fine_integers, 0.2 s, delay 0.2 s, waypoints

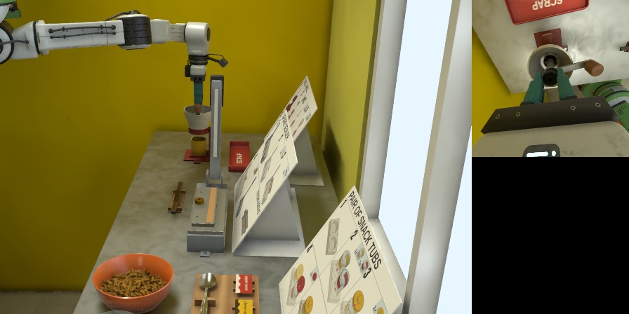R 997 22 220, 0 0 -100, -61 -79 0, 28. Base. Camera -92 -1597 790, 57 73 -38, 79 -61 2
99715,2207,22017,29723,-10126,10,2842,0,0,0

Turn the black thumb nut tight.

99697,2217,22003,22295,-22137,41,1636,30,-18,-4
